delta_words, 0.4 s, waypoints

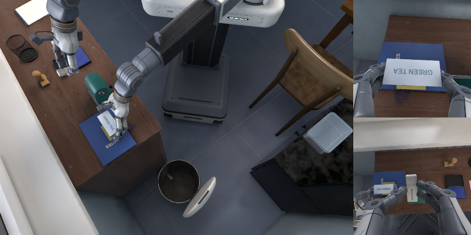R -350 566 397, -34 91 -24, -59 0 81, 17, tips 0 -18 145, 12 16 147, -12 16 147. L -259 763 279, -46 82 -34, -59 0 81, 95, tips 0 57 146, 12 -55 147, -12 -55 147. Camera 1633, -1 93 37, 100 1 0

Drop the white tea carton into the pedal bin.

R right 0 close 15t500508498i500494497m500494497 L right 4 up 34 near 3 close 15t500491501i500507501m500507500
